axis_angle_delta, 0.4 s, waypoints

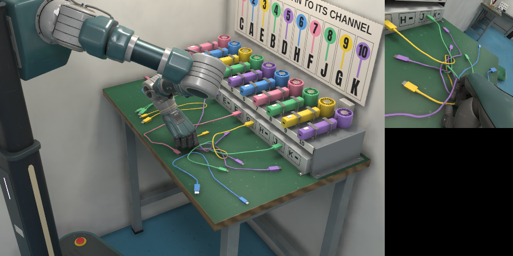R 346 -286 -4, 18 3 -98, -18 -98 -6, 0, tips 18 38 106, 18 63 107, 6 44 74, -9 40 66, -21 39 59. Base. Camera -606 -1108 892, 64 54 -55, 64 -76 0

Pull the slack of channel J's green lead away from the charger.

position: 0.1 0.1 -0.3; rotation: 0.61 0.42 -0.67 0.6; gripper: 0.0; thumb: 0.2 0.8 -0.5; index: 0.2 -0.9 -0.4; middle: 0.0 0.0 -0.2; ring: -0.1 0.0 -0.2; little: 0.0 0.1 -0.1
base: 0.0 0.0 0.0
